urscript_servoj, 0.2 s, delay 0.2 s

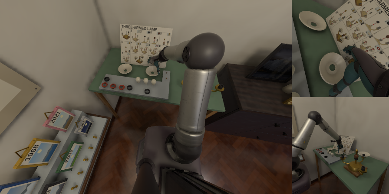R joints -11 37 1 88 37 25 -56, 627 190 841, 0 0 -100, 78 63 0, 96, tips 15 -28 114, 21 121 114, 4 122 116, -12 122 112, -29 119 91. Torso joints 558. Base. Camera 9 164 1426, 49 7 -87, 14 -99 0
servoj([-0.1995, 0.6489, 0.0218, 1.5379, 0.6428, 0.4401, -0.9812])
rq_move(0)
set_thumb([0.015, -0.028, 0.114])
set_index([0.021, 0.121, 0.114])
set_middle([0.004, 0.122, 0.116])
set_ring([-0.012, 0.122, 0.112])
set_little([-0.029, 0.119, 0.091])
set_torso([0.558])
set_base([0.000, 0.000, 0.0000])

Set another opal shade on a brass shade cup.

servoj([-0.2071, 0.6572, 0.0231, 1.5362, 0.6399, 0.4335, -0.9770])
set_middle([0.004, 0.122, 0.115])
set_base([0.000, 0.000, -0.0002])
